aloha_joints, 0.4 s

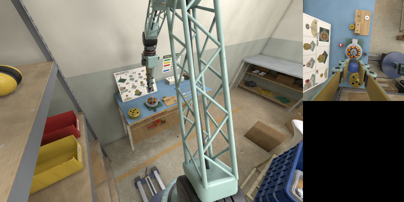R joints 16 32 97 0 51 -104, 778 -218 259, 0 0 -100, -100 4 0, 31. Torso joints 165. Base. Camera 54 169 745, 67 -37 -64, -49 -87 0
[0.284, 0.562, 1.689, 0.003, 0.887, -1.817, 0.17, 0.165, 0.000, 0.000, 0.000]

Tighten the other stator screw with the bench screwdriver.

[0.284, 0.568, 1.693, 0.000, 0.880, -1.816, 0.01, 0.165, 0.000, 0.000, 0.000]
